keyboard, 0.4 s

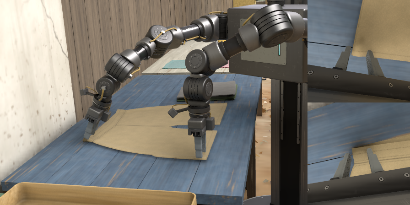R -278 545 1557, -43 89 13, 28 0 96, 38. L 112 551 1326, 0 100 0, 34 0 94, 37. Base. Camera 580, -2 27 96, 100 7 0

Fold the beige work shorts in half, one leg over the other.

R> f11 L> f11
